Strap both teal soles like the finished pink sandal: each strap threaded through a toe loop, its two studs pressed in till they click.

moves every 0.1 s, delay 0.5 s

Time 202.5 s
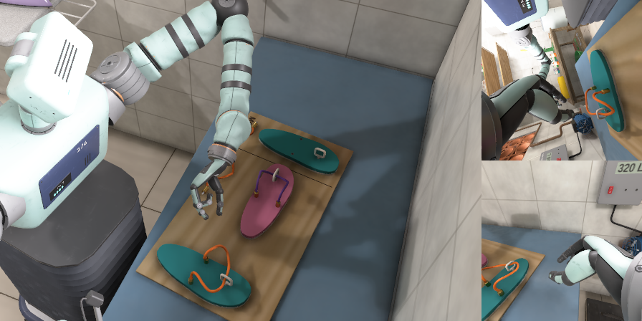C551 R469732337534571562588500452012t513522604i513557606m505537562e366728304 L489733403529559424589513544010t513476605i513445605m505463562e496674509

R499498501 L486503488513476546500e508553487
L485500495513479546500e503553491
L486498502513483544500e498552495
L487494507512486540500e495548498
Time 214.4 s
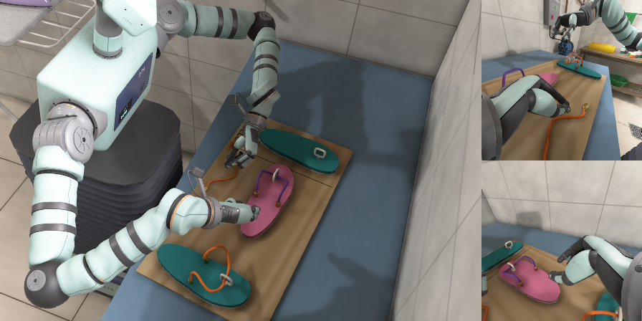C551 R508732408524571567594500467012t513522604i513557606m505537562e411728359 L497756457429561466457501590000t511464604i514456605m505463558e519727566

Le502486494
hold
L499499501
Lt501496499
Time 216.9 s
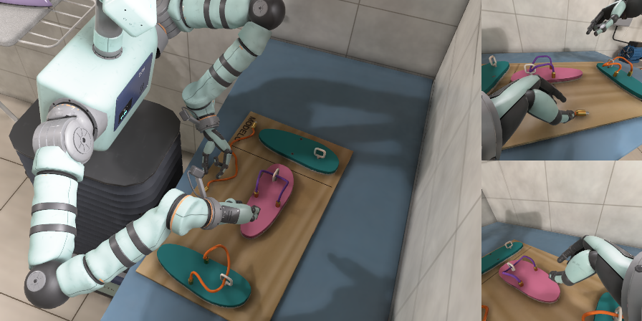C551 R508732408524571567594500467012t513522604i513557606m505537562e411728359 L486760452475566429405499532012t513478605i513443606m505463562e518679517

hold
hold
L498506496
L496514492
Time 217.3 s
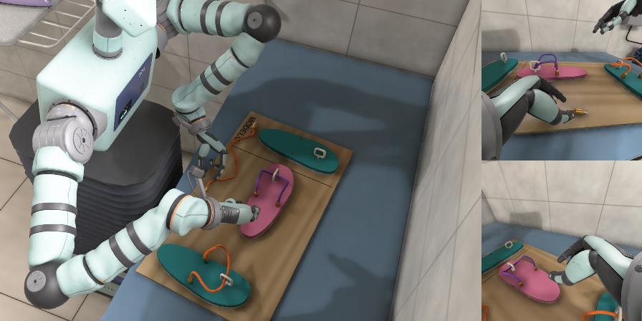C551 R508732408524571567594500467012t513522604i513557606m505537562e411728359 L485761452483567427403500523012t513478604i513443606m505463562e516682509

L496514493
L498509495
L499504498
Lt499498500i500503500
L499502499501500500500t499496500i500505500
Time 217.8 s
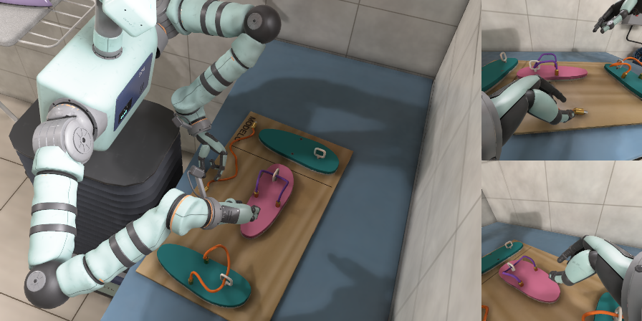C551 R508732408524571567594500467012t513522604i513557606m505537562e411728359 L485763451483567427403500523011t513477604i513443606m505463562e516684508

L499502499i500506500
Lt499494500i500507500
Lt499494499i500509499
Lt499494500i501510499
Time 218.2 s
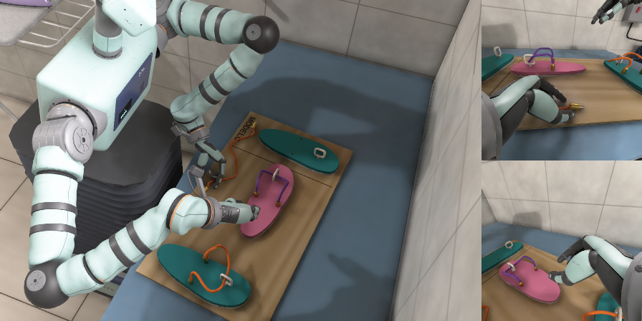C551 R508732408524571567594500467012t513522604i513557606m505537562e411728359 L484767449483566427403500523011t514477604i513444606m505463562e515688505

Lt499495500i501511499
Lt499495500i501511498
Lt499494500i501512497
Lt498497500i500506499
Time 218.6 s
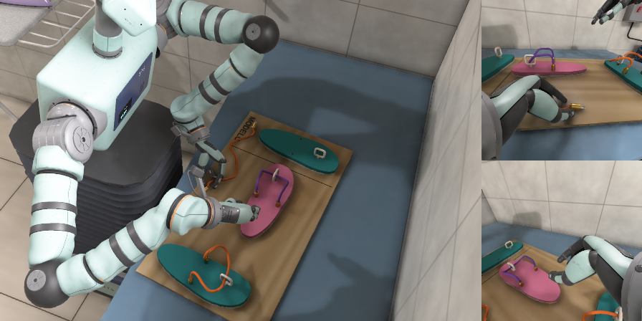C551 R508732408524571567594500467012t513522604i513557606m505537562e411728359 L485767449484567427402501522007t514474605i513446607m505463562e515688505

Lt499492497i502513496m500500499
Lt499491497i502515495m500500498
Lt499490496i502516494m500500497
Lt499491497i501514495
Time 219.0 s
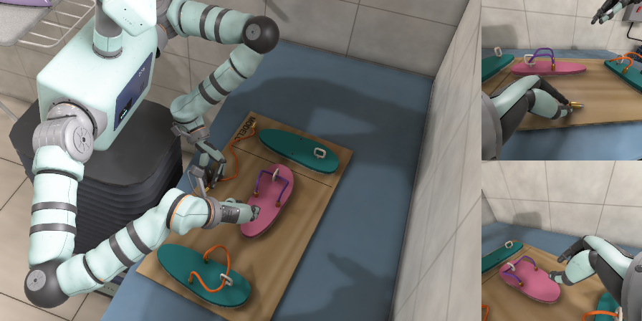C551 R508732408524571567594500467012t513522604i513557606m505537562e411728359 L484767449484567427403501522000t515468605i514453607m505463562e515688505

Lm500500498
hold
hold
L500498500500503500500
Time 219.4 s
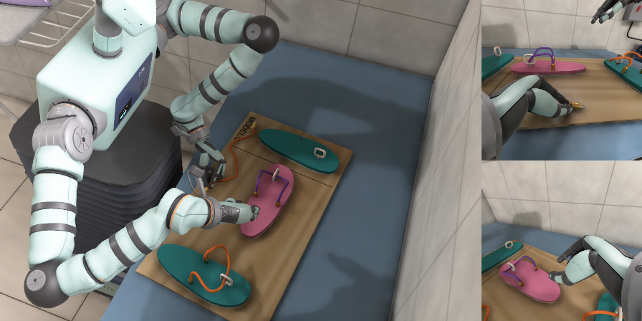C551 R508732408524571567594500467012t513522604i513557606m505537562e411728359 L484767449483567427403500523000t515468605i515453607m505463561e515688505

L501492501500506500500t500490497i503516495
L504483502500510500500t500489496i503517494m500500499
L506476504499515501500t499488495i502518493m500500498
L510473506498517501500t498491497i500513496m500500497
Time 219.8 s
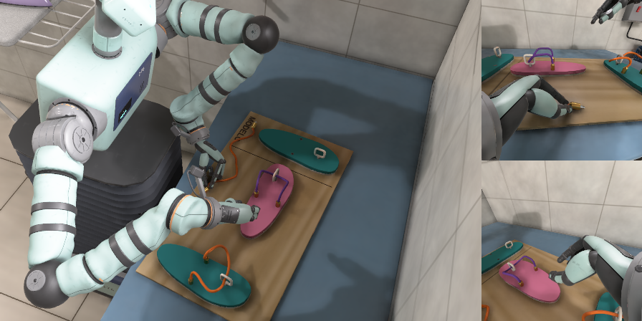C551 R508732408524571567594500467012t513522604i513557606m505537562e411728359 L484767448483567427403500523000t514468605i513453607m505463559e515688505

L514473507498517502500t498490497m500500498
L519474507497518503500t497488496i498513495
L522475508496518503500t499487496i501515495
L523476510497518503500t499490497i502512496m500500501
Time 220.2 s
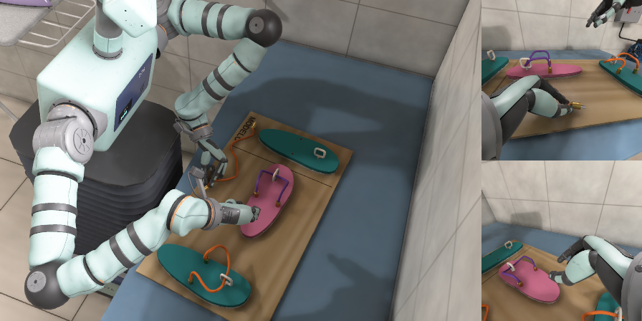C551 R508732408524571567594500467012t513522604i513557606m505537562e411728359 L485763448477567429405500531000t515468605i516454606m505463558e517684511

L522476510497518504500i502513496e500511552
L521477509496518504500t500489497i503515495e501529550
L522478509497518503500t499491497i502513495m500500501e504551546
L525478511498517502500i502513496e502559539
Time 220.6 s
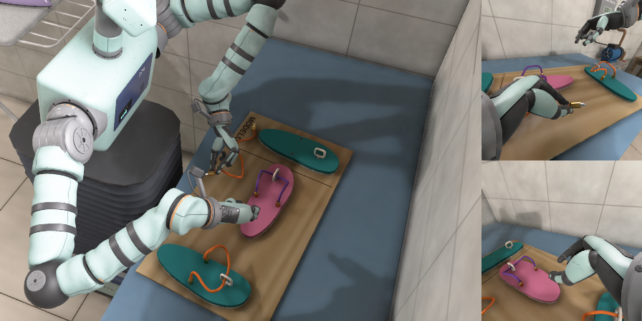C551 R508732408524571567594500467012t513522604i513557606m505537562e411728359 L491752451457564436417499555000t514469605i514454606m505463556e521675534

L527476513497515502500m500500501e500555525
L528473516497513503500m500500501e499543514
L529472519498510503500e499533508
L532470521498508501500e499523503
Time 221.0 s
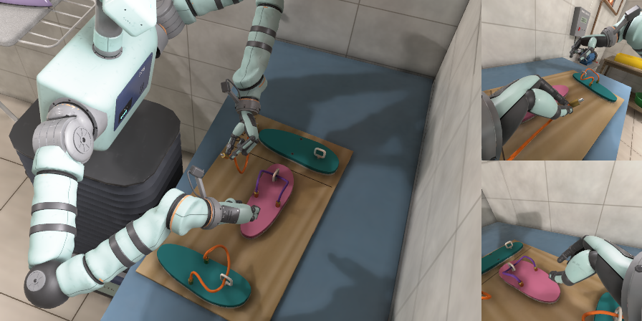C551 R508732408524571567594500467012t513522604i513557606m505537562e411728359 L500741455438558447435499576000t514469605i514454606m505463557e520679558

L534471523499507501500e501517497
L534470524499507501500t499489497i502514495e503514492
L533470523499507501500t499488496i502515494e505514485
L533469522500507501500t499491497i502513495e507518476
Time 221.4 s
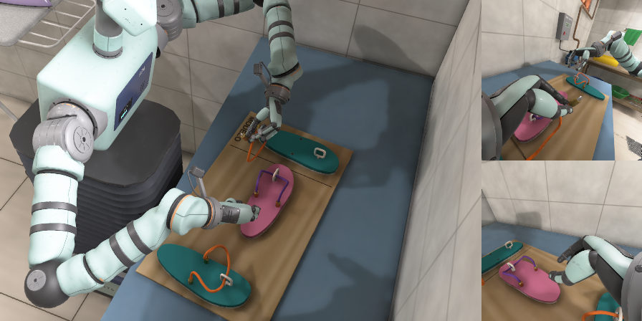C551 R508732408524571567594500467012t513522604i513557606m505537562e411728359 L513731461426554461453499588000t514468605i514454606m505463558e520700570

L533471522500506501500e509521467
L533476522500502500500e508514468
L532480522501498499500t499490497i502516495e505502476
L530485521502493497500t499489497i501517494e503497486
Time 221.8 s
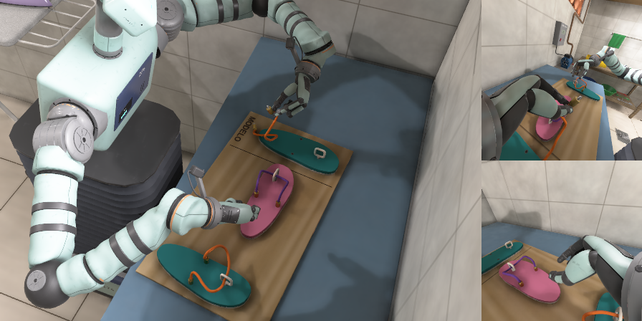C551 R508732408524571567594500467012t513522604i513557606m505537562e411728359 L528718471421552468463500593000t514468605i514454606m505463558e520708571

L528491520503488496500t499488496i501518493m500500499e501496498
L528493520503485496500t499489496i502516494e499493506
L528493520503483496500t499491497i502514495e498492509
L528494521503483495500t498491497i500514495m500500501
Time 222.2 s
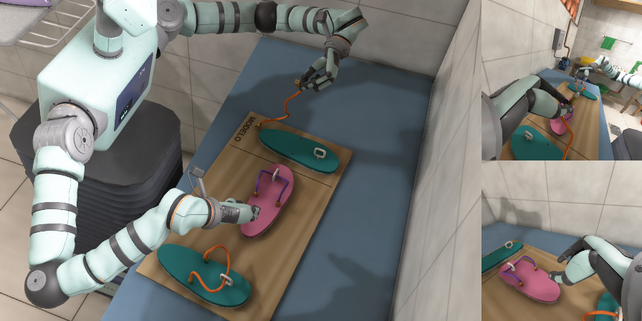C551 R508732408524571567594500467012t513522604i513557606m505537562e411728359 L544706482418551473468500595000t515467605i515452607m505463558e523715561

L528495521503483495500t497490497i498515495
L528494521503483495500t499491497i502514495
L528495520503483495500
L527495519503483496500
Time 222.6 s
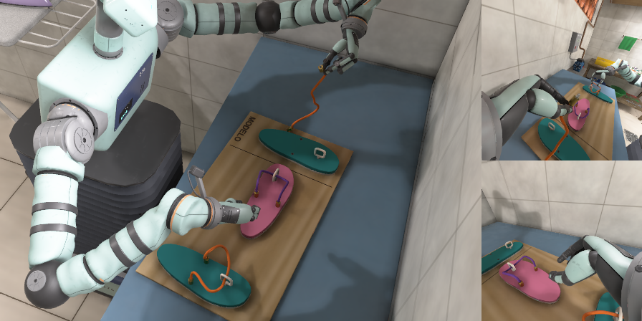C551 R508732408524571567594500467012t513522604i513557606m505537562e411728359 L559702492426556462453498588000t515468605i516453607m505463557e523713560

L524495518503485496500
L517496513502489497500
L511497508501492498500
hold
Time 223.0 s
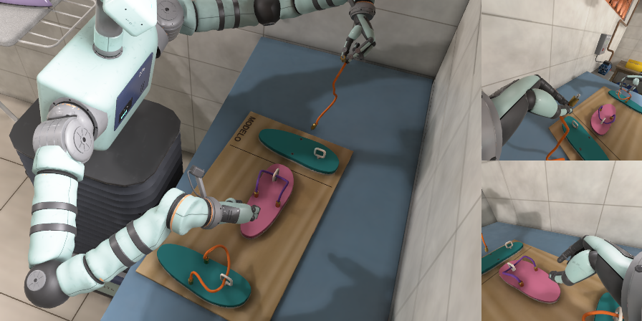C551 R508732408524571567594500467012t513522604i513557606m505537562e411728359 L572701501442562447431498572000t514468605i513454606m505463558e522709565

L500498501500499499500
L499498500m500500499
hold
Lm500500498
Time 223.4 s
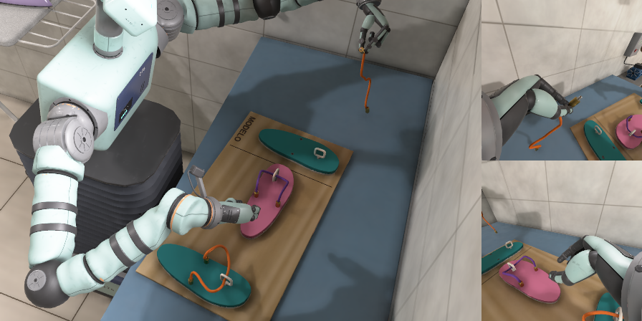C551 R508732408524571567594500467012t513522604i513557606m505537562e411728359 L584700508458567438417499556000t514469605i514454606m505463558e522706568

hold
hold
hold
hold
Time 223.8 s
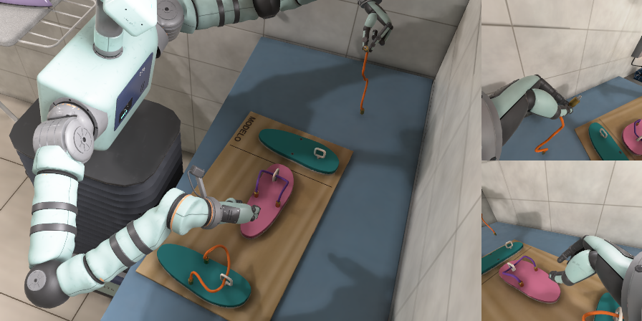C551 R508732408524571567594500467012t513522604i513557606m505537562e411728359 L586699509461567437415500553000t514469605i514454606m505463558e521706568

L498498500
hold
hold
hold
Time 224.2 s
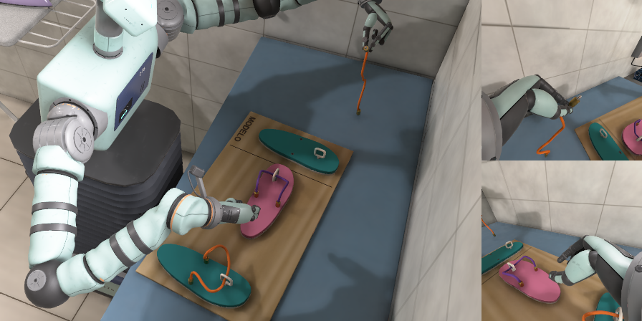C551 R508732408524571567594500467012t513522604i513557606m505537562e411728359 L586699509461568437415500553000t514469605i514454606m505463556e521706568

hold
hold
hold
hold
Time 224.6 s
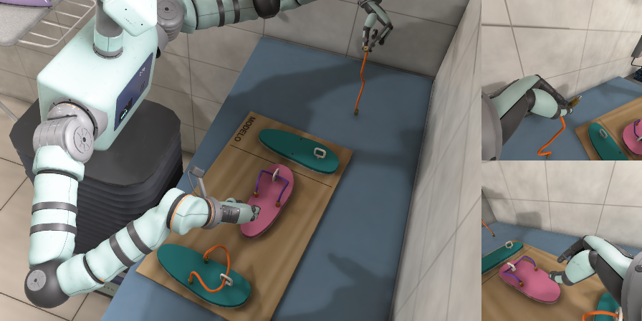C551 R508732408524571567594500467012t513522604i513557606m505537562e411728359 L586699509461568437415500553000t514469605i514454606m505463556e521706568

hold
hold
hold
hold
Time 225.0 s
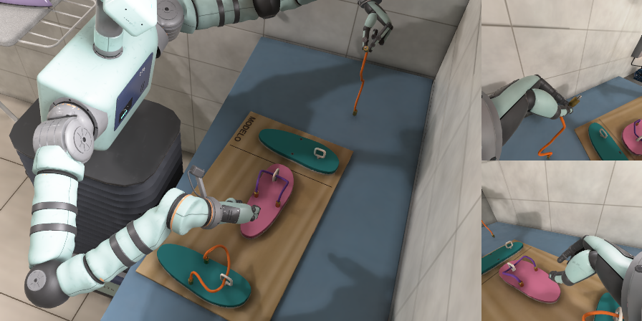C551 R508732408524571567594500467012t513522604i513557606m505537562e411728359 L586699509461568437415500553000t514469605i514454606m505463556e521706568

R500498501i500499500 L498499500
R506499505t500501500 L496504497501500500500
R513499509499501500500 L493511494501500499500
R524499516498501501500 L490520489502501499500
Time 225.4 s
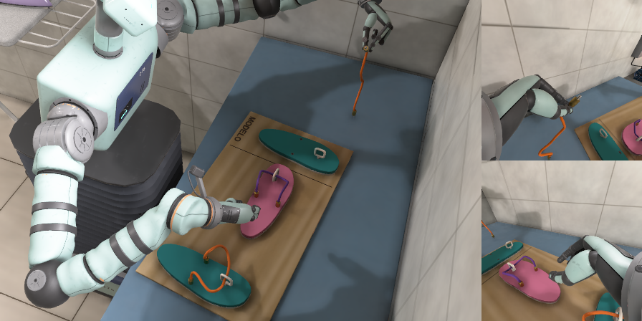C551 R508732408524571567594500467012t513522604i513557606m505537562e411728359 L586699509461568437415500553000t514469605i513454606m505463556e521706568

R534500522497502501500 L487528486503501499500
R540500525497502501500 L486533483503501499500
R542500527496502501500 L486535483503501498500
R540501527496502501500e551506524 L486536483503501498500
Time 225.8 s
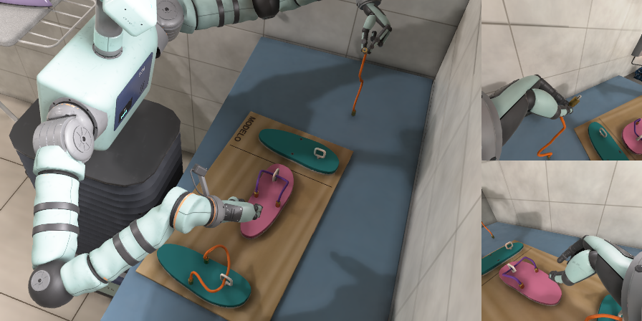C551 R510732410524571566594500467011t513522604i513556606m505537562e413728359 L585701508461568438415500553000t514469605i513454606m505463556e521707568

R536502526497502500500 L487537484503502498500
R531505523497502500500 L488538485504502498500
R526508521497502501500 L488537485504501498500
R523510520497502501500 L488534486504501499500
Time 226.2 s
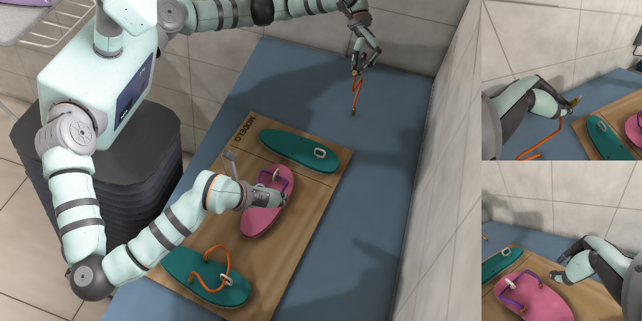C551 R526733419523574563593501464011t513523604i513556606m505537562e431729363 L580715501462572441416499554000t514469605i514454606m505463556e519716571

R522511520497502500500 L490531488503501499500
R520511519497502500500 L491527489503501498500
R518510517497502501500 L491524490503501498500
R513507513 L492522492503501499500
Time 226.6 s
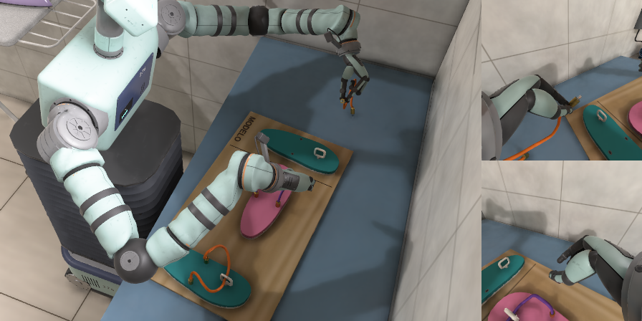C551 R542735430523578558593500462011t513523604i513556606m505537562e450730374 L575733494463576446417499555000t514469605i514454606m505463556e517725572

R507504508499501500500 L493519493503501499500
R503501504 L494513493502501499500t500489496i503514495
L495507496t500488496i503515495m500500499
L497503498m500500498
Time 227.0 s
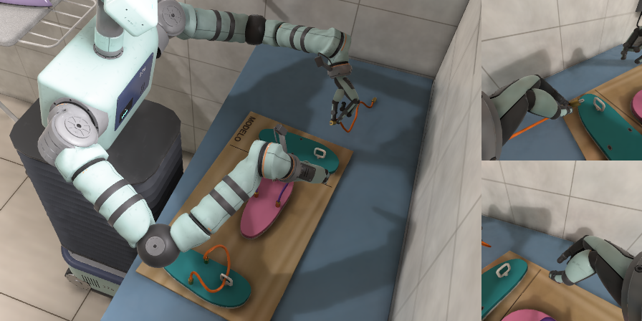C551 R552741439523581554592500460011t513523604i513556606m505537562e461731383 L571747489464580451418498557000t514469605i514454606m505463556e515733571

R498498499 Lt497490497i499512496m500500499
Lt497489497i498513495
Lt497488497
Lt499490497i501513495
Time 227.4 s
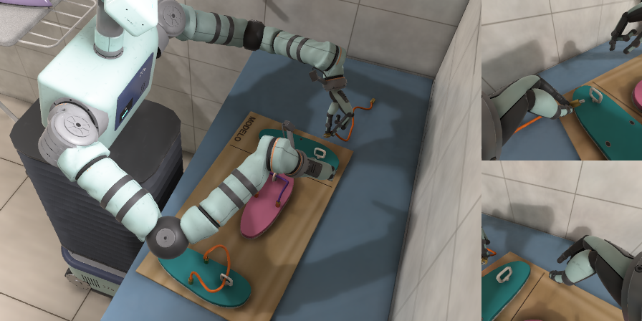C551 R555743442523582552591500459011t513523604i513556606m505537562e465732388 L568755486465582454418497558000t515469605i515455606m505463556e513737570

Lt499491497i501514495m500500501
hold
hold
hold
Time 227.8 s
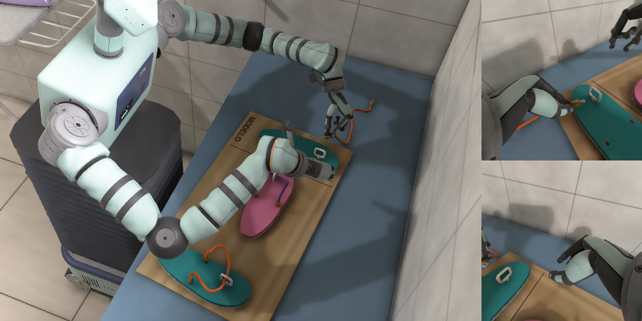C551 R555743442523582552591500459011t513523604i513556606m505537562e465732388 L568756486465582454418497558000t515468605i515454606m505463555e513737570

R499498499 Lt500490497i503516495
Lt500489496i503517494m500500499
Lt500488496i503518494m500499498
Lt499491497i501513496
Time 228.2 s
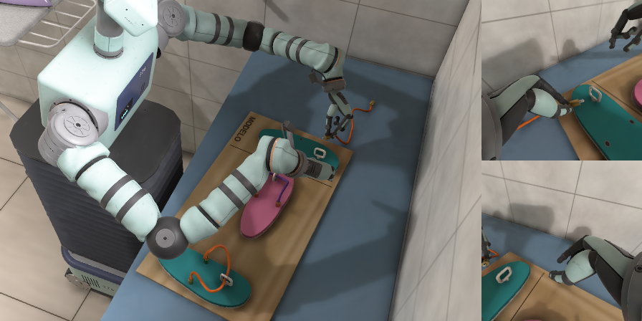C551 R555743442523582553591500459011t513523604i513556606m505537562e465732388 L568756486465582454418497558000t514467605i513453607m505463556e513737570

Lm500499500
Lt500489497i503515495m500500501
L498498500501499499500t500488496i503516494m500501500
L498499499502497498500
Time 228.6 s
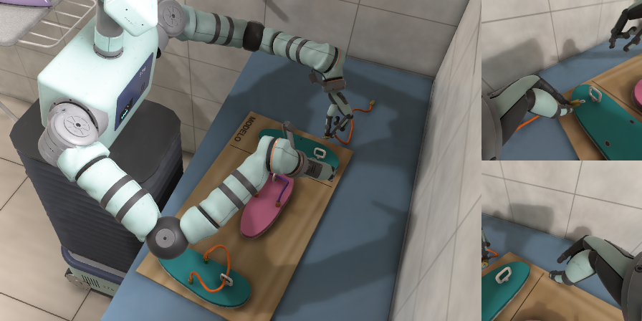C551 R555743441523582553591500459011t513523604i513556606m505537562e465732388 L568756486465582454418497558000t514468605i514454606m505463555e513737570

L497500498503493497500t498491497i500513495
L496500496505489495500i499514495m500500501
L496500495507486494500t497490496i499516494e499502499
L495501495507485494500t498492497i500514495
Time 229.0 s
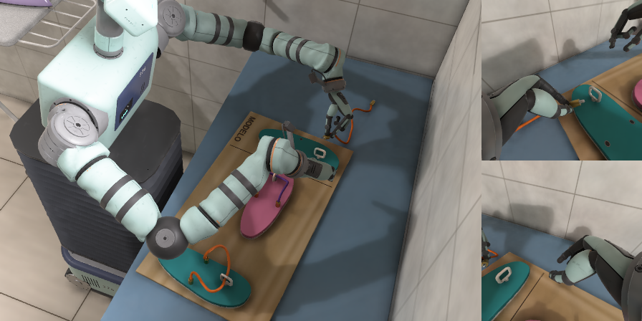C551 R555743441523582553591500459011t513523604i513556606m505537562e465732388 L568756486465582454418497557000t515468605i515453607m505462555e513737570

L494501494507486494500
L493501493506487494500t500490497i503515495
L492500493505489495500t499491497i502514495
L493499494503492496500m500500501
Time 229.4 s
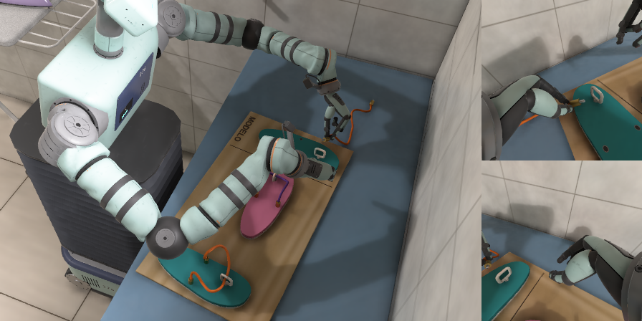C551 R555743441523582552591500459011t513523604i513556606m505537562e465732388 L568757485476586456411499546000t515468605i515453607m505463555e513737571

L495499496502496498500t499490497
Lt500489497
Lt500488496i503514495m500500499
L499498500t500487495i503516494m500500498
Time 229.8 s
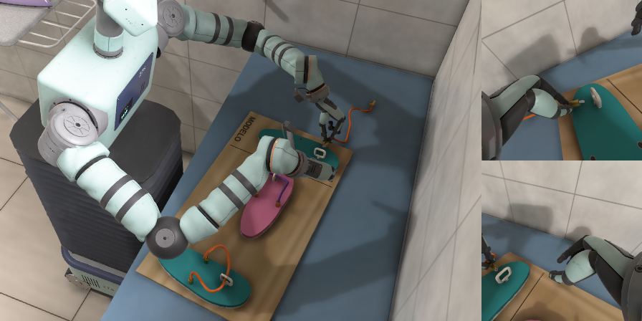C551 R555743441523582553591500459011t513523604i513556606m505537562e465732388 L566758482493592461404503526000t514468605i514454606m505463555e513738570

Lt500487496
Lt498490497i500512496
hold
Lm500500501
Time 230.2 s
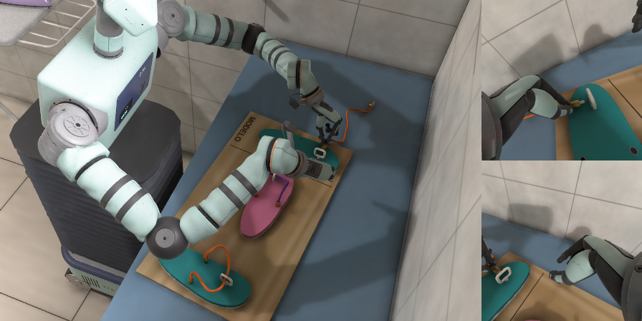C551 R555743441523582553591500459011t513523604i513556606m505537562e465732388 L565758481497593463402505521000t514469605i514454606m505463556e513739568

Lt500489496i503514495
R498499503 L498498499t500488496i503515494
R498499509501501499500 L498498498i502514495m500500499
R497500519503502498500 L497497496t497490497i499513495
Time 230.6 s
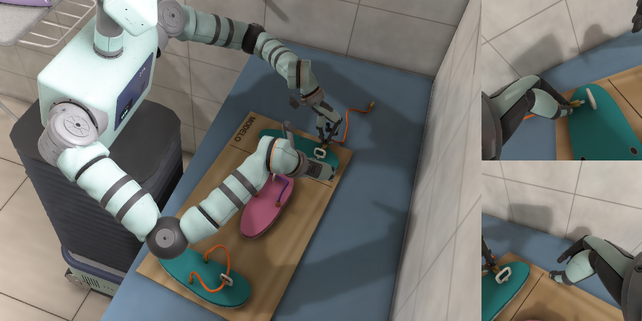C551 R555743441523582553591500459011t513523604i513556606m505537562e465732388 L565758481497593463402505521000t514469605i514454606m505463554e513739568

R496502530505502497500 L495497493t497489497i499515495
R497505533506503497500 L494497491
R498508532505503497500 L494498490t499491497i501513495m500500501
R499511525504502498500 L493498490
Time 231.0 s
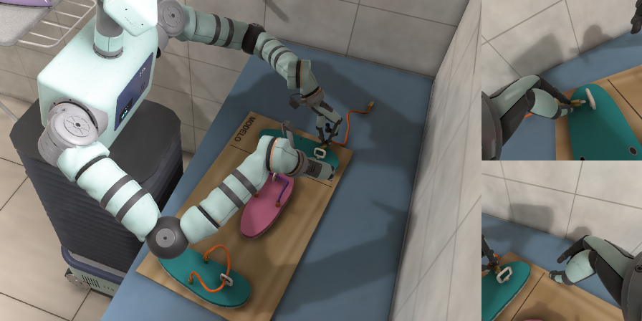C551 R555743442524582553591500459011t513523604i513556606m505537562e465732388 L565758481497593463402505521000t517468605i518454607m505463555e513739568

R500513516 L494498490
R501512509 L495498492m500500501
R501509505 L496498495t499489497i502513496
R500504502 L497498497t500488496i503514495
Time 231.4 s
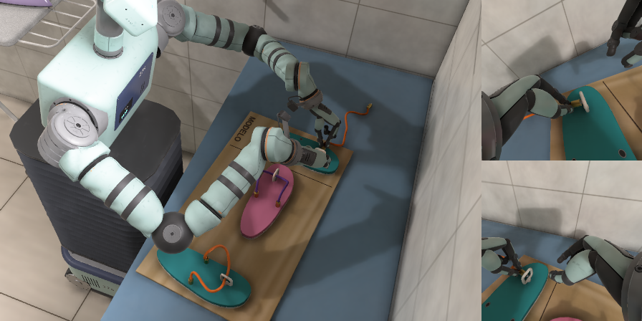C551 R554745455529577557589500455011t513523604i513556606m505537562e467736394 L563758477497593463402505521000t515469605i516454606m505463554e514739566

R499501501 Lt500487496i503515495m500500499
Lt499489496m500500498
Lt497490497i498513495m500500499
Lt496489497i496514495
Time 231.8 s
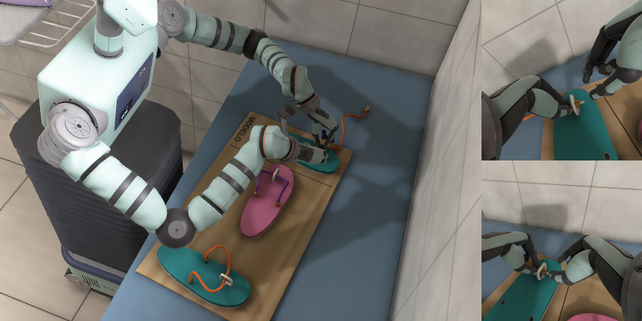C551 R555751462531575559589500454011t513523604i513556606m505537562e467741399 L561758474497593463402505521000t514469605i514455606m505463555e515740562

Lt497488496i498515494
Lt499491497i501514495
hold
Lt498490497i500514495m500500501
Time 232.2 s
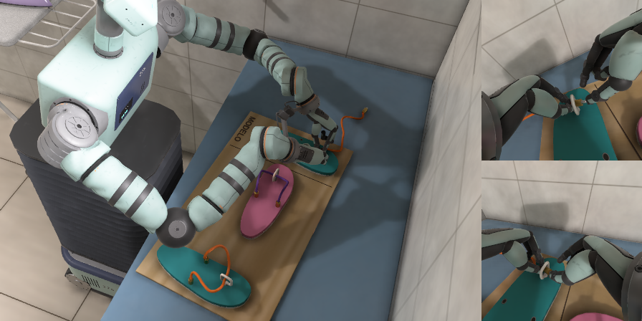C551 R555752463531575559589500454011t513523604i513556606m505537562e467742400 L561758473497593463402505521000t518469605i520455606m505463554e515740562

Lt500491497
hold
R499501499501499499500 Lm500500501
R500504499503497498500
